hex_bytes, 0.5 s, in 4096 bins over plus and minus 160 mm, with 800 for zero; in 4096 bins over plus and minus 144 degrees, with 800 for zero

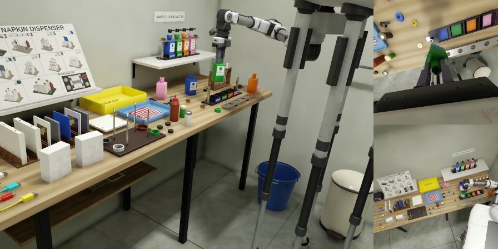R 199 330 1744, 0 100 -1, 64 1 77, 24. Base. Camera 581, 3 38 93, 100 -8 0

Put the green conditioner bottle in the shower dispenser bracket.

999D1B8617FF800656D1F800800800
